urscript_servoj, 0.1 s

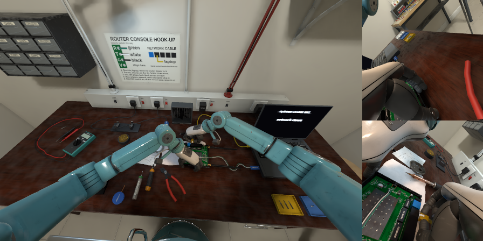R joints 61 21 -67 73 78 -55 -36, 526 -32 769, -4 2 -100, 26 97 1, 0, tips 11 36 106, 18 58 108, 6 41 64. L joints 44 16 -56 94 64 -74 -45, 394 -18 765, -1 0 -100, 18 98 0, 45, tips 17 -18 125, 21 -77 126, 7 -79 125. Torso joints 270. Base. Head 3 47. Camera 163 5 1324, 68 4 -73, 6 -100 0
servoj([1.0705, 0.3664, -1.1772, 1.2721, 1.3645, -0.9644, -0.6348]) # right
rq_move(255) # right
set_thumb([0.011, 0.036, 0.106]) # right
set_index([0.018, 0.058, 0.108]) # right
set_middle([0.006, 0.041, 0.064]) # right
servoj([0.7664, 0.2830, -0.9826, 1.6321, 1.1206, -1.2913, -0.7938]) # left
rq_move(135) # left
set_thumb([0.017, -0.018, 0.125]) # left
set_index([0.021, -0.077, 0.126]) # left
set_middle([0.007, -0.079, 0.125]) # left
set_torso([0.270])
set_base([0.000, 0.000, 0.0000])
set_head([0.0602, 0.8147])

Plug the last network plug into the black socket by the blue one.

servoj([1.0619, 0.3684, -1.1863, 1.2864, 1.3554, -0.9628, -0.6216]) # right
set_thumb([0.020, 0.052, 0.097]) # right
set_index([0.022, 0.041, 0.097]) # right
set_middle([0.006, 0.040, 0.064]) # right
servoj([0.7738, 0.2810, -0.9750, 1.6200, 1.1153, -1.2829, -0.7996]) # left
rq_move(131) # left
set_thumb([0.009, -0.016, 0.125]) # left
set_middle([0.004, -0.078, 0.125]) # left
set_base([0.000, 0.000, -0.0003])
set_head([0.0577, 0.8148])
